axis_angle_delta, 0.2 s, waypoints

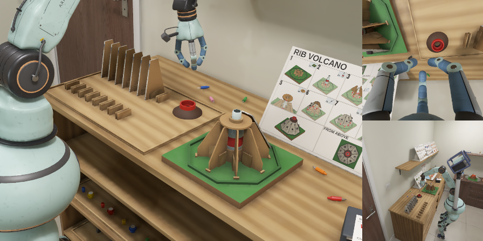R 534 -45 1016, 10 -12 -99, 63 77 -3, 26, tips 0 -21 146, 18 11 147, -18 10 146. Base. Camera -461 -985 1567, 62 62 -49, 71 -70 3

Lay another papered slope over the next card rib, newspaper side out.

position: 1.2 11.9 -0.3; rotation: 0.02 -0.09 1.00 21.4; gripper: 2.7; thumb: 0.0 0.0 0.1; index: 0.0 0.0 0.0; middle: 0.0 0.0 0.0
base: 0.0 0.1 0.0
